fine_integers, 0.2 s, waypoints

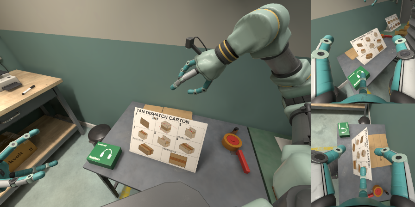R 444 -243 526, 47 40 -78, 42 -89 -20, 73, tips 0 -55 147, 34 20 147, -34 20 147. L 395 257 379, 30 -95 -8, -91 -31 27, 142, tips 0 82 147, 71 -41 147, -71 -41 147. Base. Head -18 40. Camera 105 -26 760, 73 -24 -65, -31 -95 0
44420,-24321,52606,-26455,-4979,-8145,7310,0,-5455,14664,3417,1991,14666,-3417,1990,14666,39514,25695,37941,15863,-8555,11854,14210,0,8201,14656,7110,-4105,14652,-7109,-4106,14652,0,0,0,-3139,6982

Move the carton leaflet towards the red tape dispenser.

46964,-25457,52139,-25632,-6244,-6733,7333,0,-5473,14682,3421,2005,14659,-3422,2005,14659,39499,25633,37958,15859,-8564,11859,14210,0,8202,14656,7111,-4105,14652,-7110,-4106,14652,2,-71,9,-3137,6980
